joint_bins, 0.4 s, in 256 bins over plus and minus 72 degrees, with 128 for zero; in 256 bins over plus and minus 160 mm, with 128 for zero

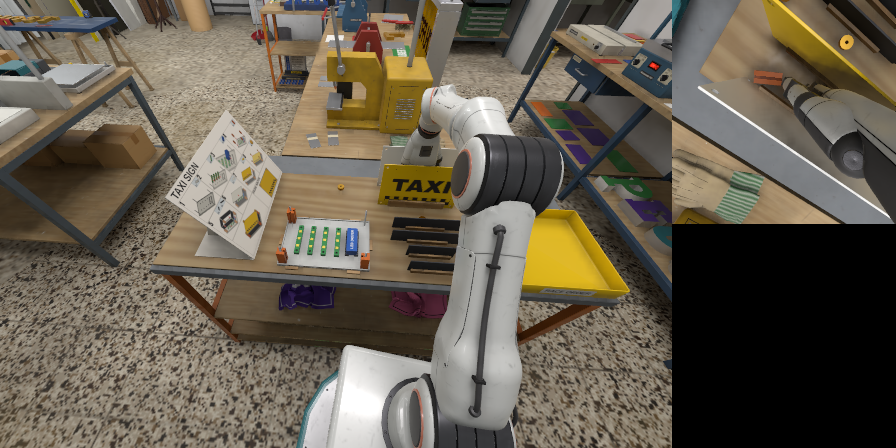R joints -4 38 72 -16 56 162, 860 31 142, 85 9 -52, -51 -9 -86, 42, tips 79 147 105, 38 203 137, 6 218 145, -25 206 139, -57 175 121. Torso joints 507. Base. Head 11 51. Camera 17 172 708, 62 13 -78, 20 -98 0

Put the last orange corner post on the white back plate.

136 128 130 149 124 113 79 128 128 128 128 128 128 128 128 128 128 128 128 128 128 128 128 128 128 128 128 128
